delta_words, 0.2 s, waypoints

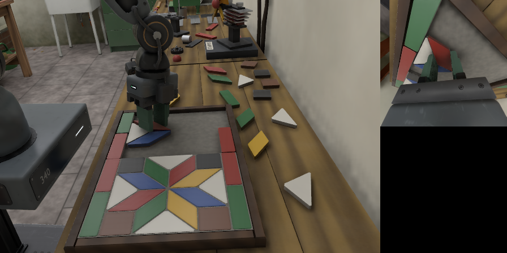R -101 341 622, -10 99 -10, 70 14 70, 30. Camera 365, -3 50 87, 100 6 0

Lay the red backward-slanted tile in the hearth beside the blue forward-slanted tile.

R right 1 away 1 tipright 1 open 4
